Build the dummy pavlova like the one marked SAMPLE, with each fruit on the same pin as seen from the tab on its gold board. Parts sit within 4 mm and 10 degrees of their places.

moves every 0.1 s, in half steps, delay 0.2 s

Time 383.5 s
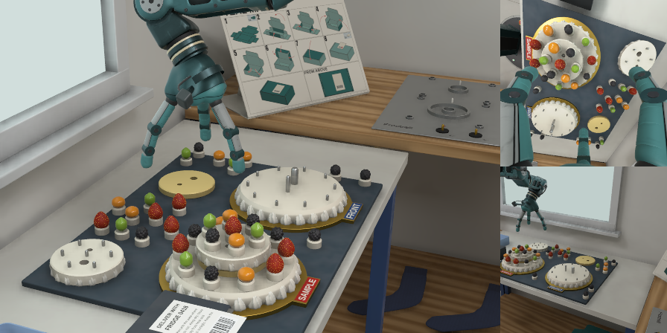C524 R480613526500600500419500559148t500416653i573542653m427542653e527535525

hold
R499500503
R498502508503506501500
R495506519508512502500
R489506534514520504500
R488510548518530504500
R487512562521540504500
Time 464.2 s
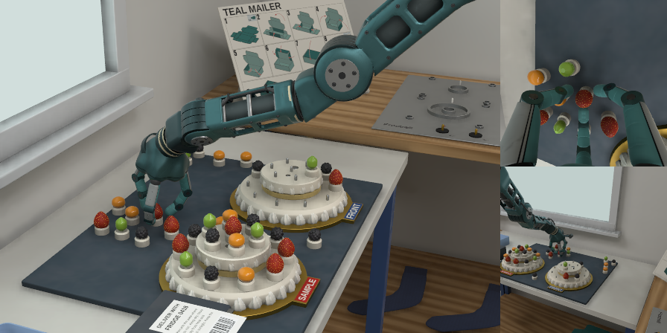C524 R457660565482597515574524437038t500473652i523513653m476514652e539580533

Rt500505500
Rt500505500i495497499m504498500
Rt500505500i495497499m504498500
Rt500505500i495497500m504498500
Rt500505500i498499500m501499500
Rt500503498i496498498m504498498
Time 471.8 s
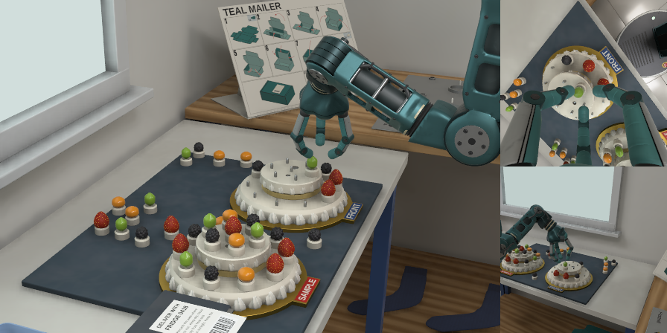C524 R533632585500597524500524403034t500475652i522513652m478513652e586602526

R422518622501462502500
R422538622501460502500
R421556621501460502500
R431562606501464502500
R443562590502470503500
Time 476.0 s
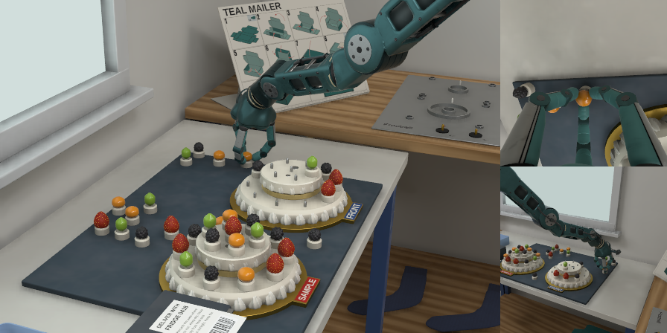C524 R501660635487597520550524417021t500482652i516509652m483510652e557580564

R528442424502538499500
R534430407500548500500
R542424391500556500500
R546430379499560498500
R550446373499562498500
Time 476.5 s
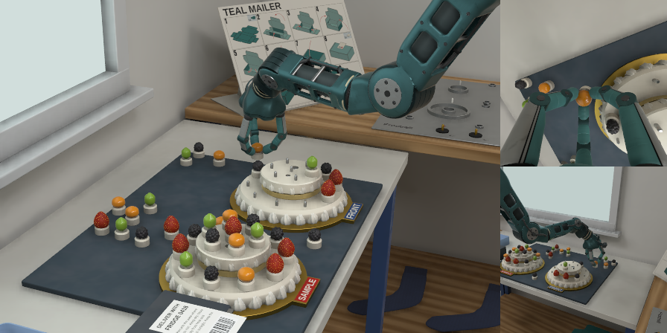C524 R507647618493597524525525406021t500482652i516509652m483510652e566593546

R550468373499562498500
R550486373499560503500
R548498378503556510500
R545508389507550517500
R537524412507538517500
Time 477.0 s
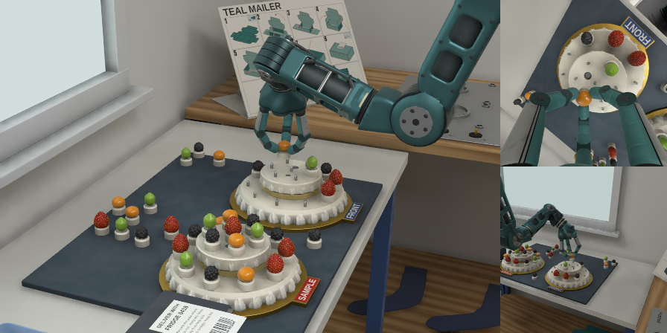C524 R520635587505597525474525407021t500482652i516509652m483510652e572599531

R526536437503526510500
R512548465498514501500
R502550487493506492500
R497540499488502484500
R495524503485500481500
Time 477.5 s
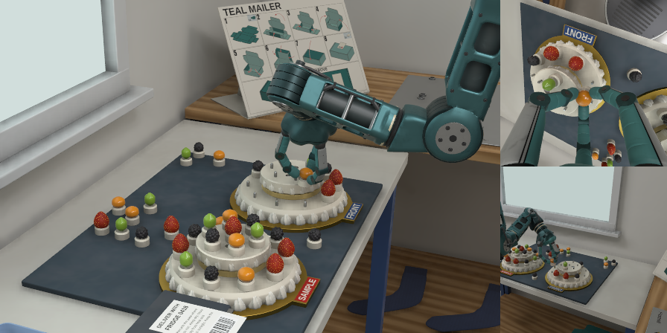C524 R529643566503596528445525420021t500482652i516509652m483510652e581601524

R497510502490500487500
R500504500
R502500499
hold
hold
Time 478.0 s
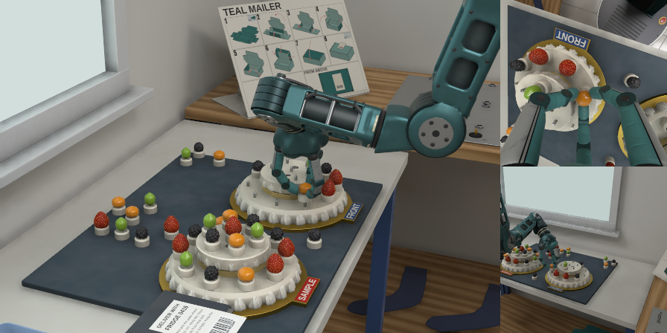C524 R528647566513597521447525419021t500482652i516509652m483510652e576600525

R500502500
R500504500
R502506499
R502510499
R502512499
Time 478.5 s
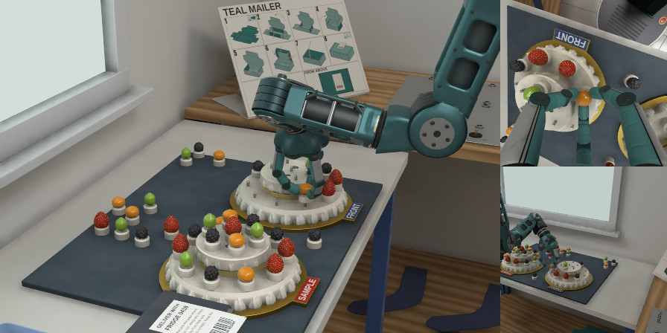C524 R528648566513597521447524419021t500482652i516509652m483510652e576600525

R500512500
R500512500
R500512500
hold
hold
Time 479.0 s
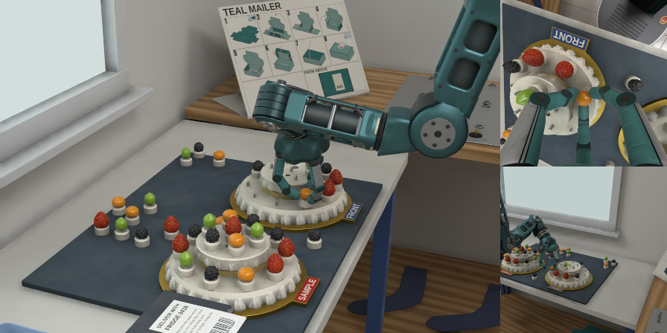C524 R529650566513597521447524419021t500482652i516509652m483510652e576600525

hold
Rt500506498i491495496m509494496
Rt500502499i497498499m503498499
Rt500499500i501500500m499500500
Rt500499500i501501500m499501500
Rt500498500i502501500m499501500
Rt500498500i502501500m498501500
Rt500497500i503502500m497502500
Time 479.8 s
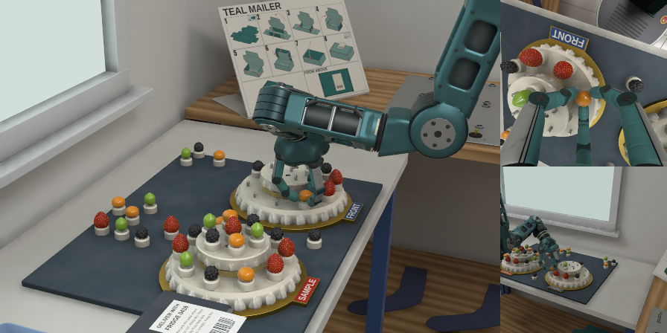C524 R529651566513597521447524419024t500480652i518510652m482511652e576600525

Ri502501500
Rt500497500i502501500m499501500
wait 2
R499494498498498501500
R499484494498496501500
R504472482495488503500
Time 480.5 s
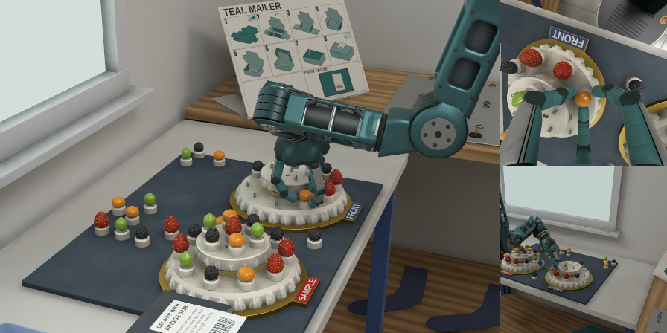C524 R529651566513597521447524419032t500476652i521512652m479512652e576600525

R508464466490478503500
R511470446483464507500
R512486431479454507500
R512510429477452508500
R510528437478456506500
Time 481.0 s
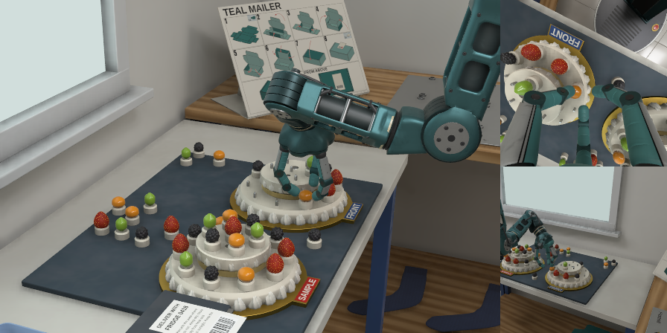C524 R529645559507599515459517410032t500475652i521512652m479512652e582602523

R507530455483466503500
R503522473489478501500
R501512486
hold
R500500500500500500500
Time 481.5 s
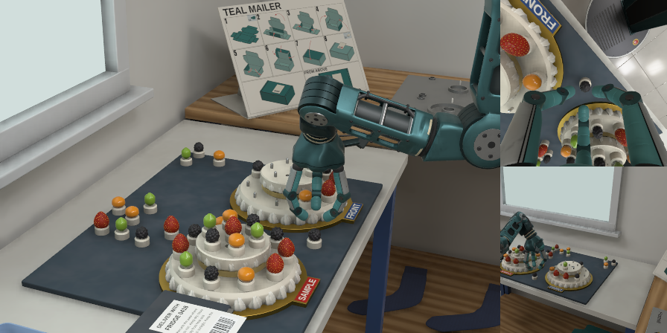C524 R532649545500600501492501400032t500475652i521512652m479512652e595603521

hold
R500502500500498500500
R500508500500492500500
R500518500500484500500
R501534502500470500500
R501544502500460500500
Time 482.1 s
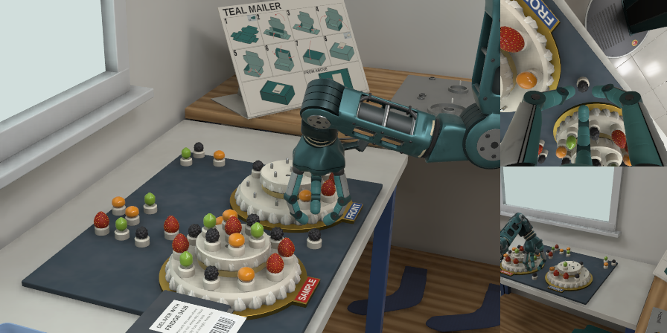C524 R531651544500600500495500400032t500475652i521512652m479512652e596603521

R502540499500464500500
R502528499501474502500
R500514500
R500504500500496500500
hold
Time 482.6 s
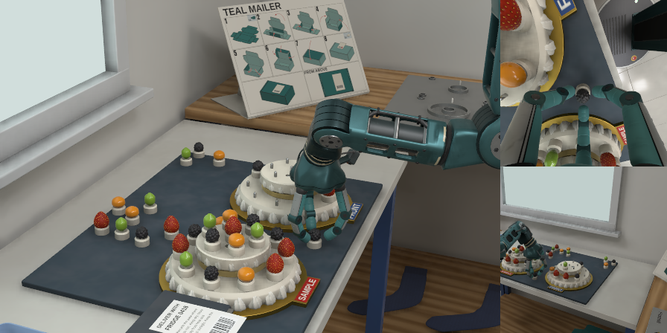C524 R532659545500600500522500403032t500475652i521512652m479512652e601602520

hold
hold
R500500500
Rt500505500i496498500m504498500
hold
Rt500505500i496498500m504498500
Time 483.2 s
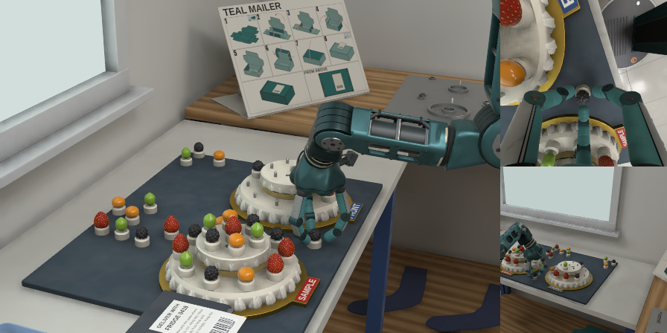C524 R532660545500600500524500403032t500476652i521512652m479512652e601602520

Rt500505500i496498500m504497500
Rt500505500i496498500m504497500
Rt500505500i496498500m504497500
Rt500502499i497498499m503498499
Rt500505497i492496496m508496496
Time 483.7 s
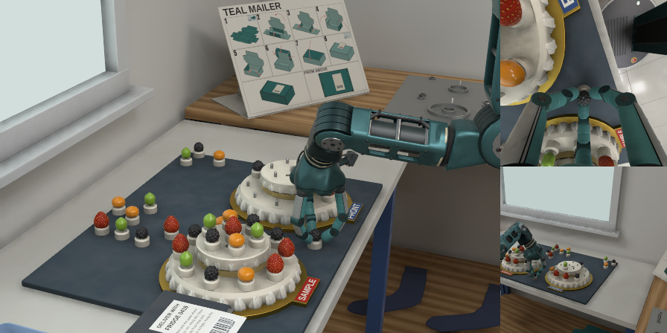C524 R532660545500600500524500403020t500483653i516509653m484509653e601602520

Rt500509495i488493493m512493493
Rt500510495i488493493m513493493
R498496504500498500500
R493486511500494500500
R481470527500486500500
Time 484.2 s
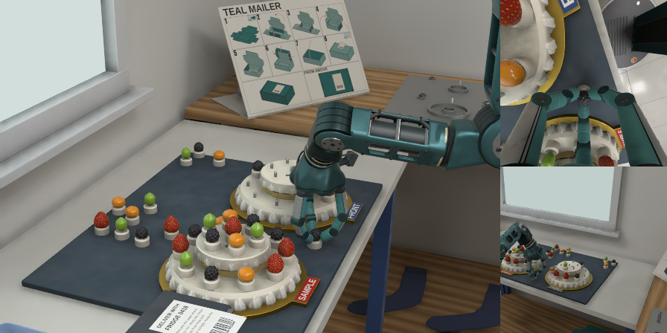C524 R532660545500600500524500403017t500484652i515509652m485509652e601602520

R469450543500478500500
R458436556500470500500
R452434566500464500500
R450452570501460502500
R454478565501462502500
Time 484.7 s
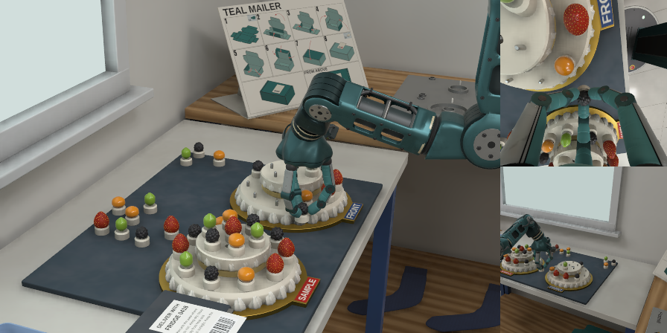C524 R525649554501600500541500409017t500484652i515509652m485509652e596603521

R464504550500470500500
R478516533500478500500
R488516519501488502500
hold
hold
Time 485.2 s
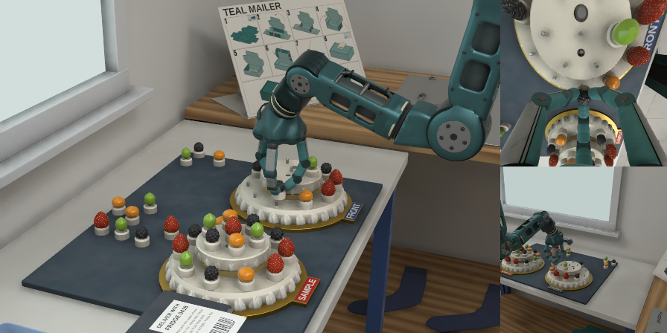C524 R515647567500600500564499423017t500484652i515509652m485509652e585602526

hold
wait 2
R500502500
R500504500
R502506499
R502510499
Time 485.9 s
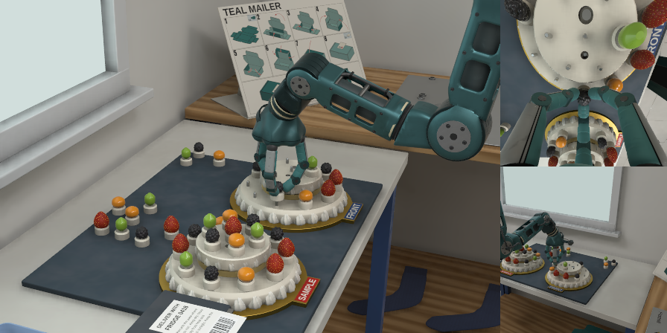C524 R515647568499600500564500423017t500484652i515509652m485509652e585602526

R500512500
R500512500
R500512500
R500512500
R500510500
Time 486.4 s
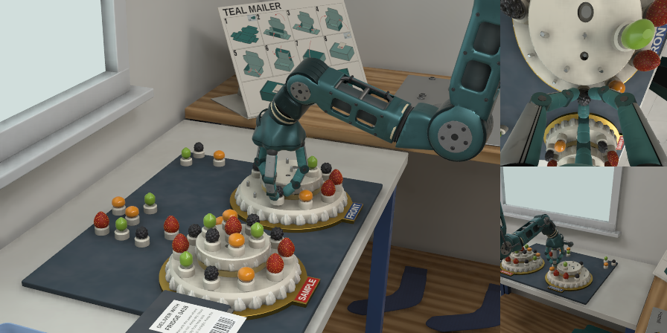C524 R515650568500600500564500423017t500484652i515509652m485509652e585602526

hold
hold
Rt500507497i491495496m510494495
Rt500503499i497498498m504498498
Rt500499500i501500500m499500500
Rt500499500
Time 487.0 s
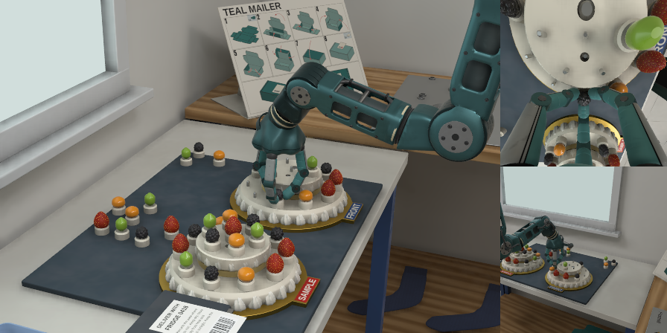C524 R515651568499600500564501423019t500483652i516509652m484509653e586602526

Rt500498500i501501500m499501500
Rt500498500i502501500m498501500
Rt500497500i503502500m497502500
Ri502501500
Rt500498500
R500500500
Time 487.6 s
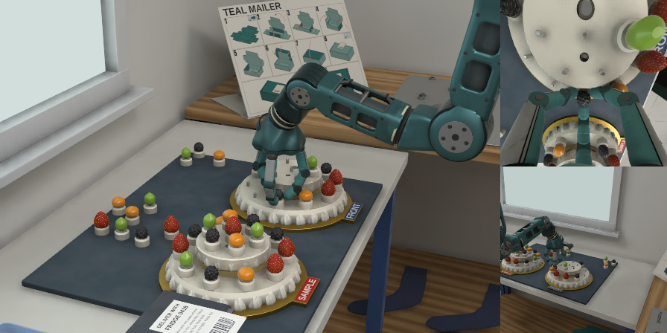C524 R515652568500600500564500423025t500480653i518510652m482510653e586602526

Rt500499500i501500500
R500494500
R500484500
R492468498
R478458494
R453454485499502498500
R428460479499504498500
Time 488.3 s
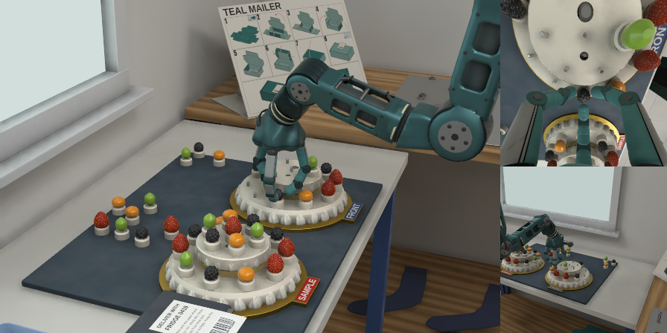C524 R514647567499600500564500423028t500478653i519511652m481511653e584602526

R400474469500506500500
R383490463500510500500
R373506459500512500500
R376520460500514500500
R390534464500514500500
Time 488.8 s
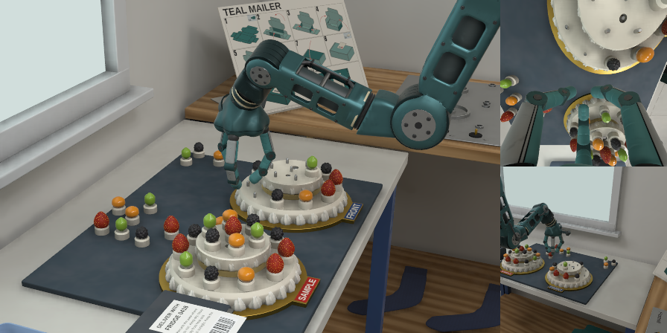C524 R495641561500600500561500421028t500478653i519511652m481511653e567597529

R407540470501514502500
R433536478501510502500
R455526486499506503500
R480516493
hold
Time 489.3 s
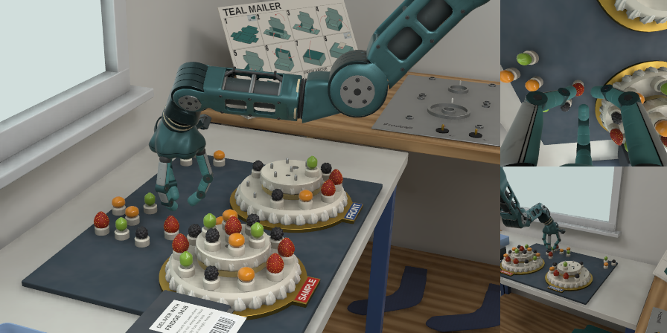C524 R468648553501600500551500414028t500478653i519511652m481511653e542583528

hold
hold
R500500500
hold
Rt500496500i504502500m496502500
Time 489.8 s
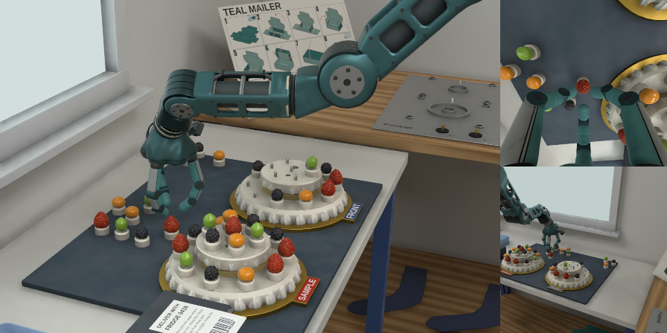C524 R466650552500600500550500414028t500478653i519511652m481511653e539581528

Rt500495500
hold
hold
R500508500
R500524500
R498540501500502500500
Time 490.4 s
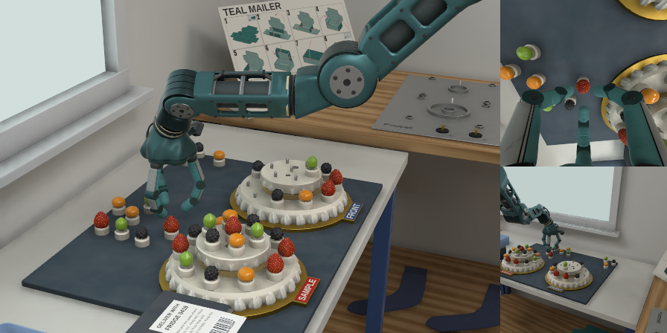C524 R466650552500600500550500414037t500473653i523513652m477513653e539581528

R498546501
R498540501
R501522502
R500506500
hold
